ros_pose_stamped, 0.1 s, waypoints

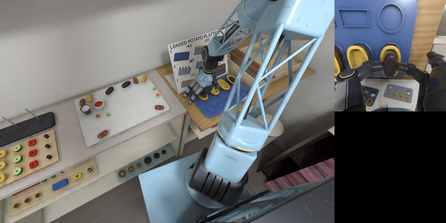R 532 -247 47, 0 -1 -100, -10 99 -1, 27, tips 0 -27 158, 30 102 172, 0 23 160, -30 103 173. Camera 8 178 761, 54 -20 -82, -35 -94 0
pose: {position: {x: 0.5316, y: -0.2465, z: 0.0469}, orientation: {x: -0.052, y: 0.999, z: -0.005, w: 0.001}}
gripper: {position: 0.0272}
thumb: {thumb_x: 0.0000, thumb_y: -0.0274, thumb_z: 0.1576}
index: {index_x: 0.0303, index_y: 0.1020, index_z: 0.1721}
middle: {middle_x: 0.0000, middle_y: 0.0231, middle_z: 0.1598}
ring: {ring_x: -0.0303, ring_y: 0.1027, ring_z: 0.1726}

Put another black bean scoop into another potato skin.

pose: {position: {x: 0.5313, y: -0.2464, z: 0.0444}, orientation: {x: -0.053, y: 0.999, z: -0.005, w: 0.002}}
gripper: {position: 0.0239}
thumb: {thumb_x: 0.0000, thumb_y: -0.0263, thumb_z: 0.1575}
index: {index_x: 0.0303, index_y: 0.1017, index_z: 0.1725}
middle: {middle_x: 0.0000, middle_y: 0.0221, middle_z: 0.1598}
ring: {ring_x: -0.0303, ring_y: 0.1026, ring_z: 0.1727}
